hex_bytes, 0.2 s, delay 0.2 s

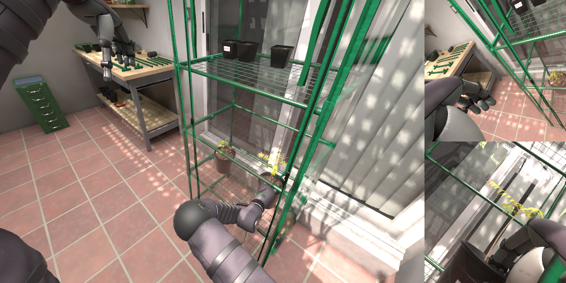R 272 765 599, 43 67 61, 39 -74 54, 2, tips 16 30 139, 20 49 141, 5 47 141, -12 55 137, -27 58 120. L -226 125 468, 0 100 0, -1 0 -100, 114, tips 15 24 137, 21 -109 141, 4 -109 140, -13 -110 136, -28 -111 118. Camera 1355, 0 60 80, 100 0 0

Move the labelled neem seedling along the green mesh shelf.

80781D7DD800800800FFF8008008008008008008008008008008008008008008007FF800800800800800000800800800800800800800800800800800800800800800
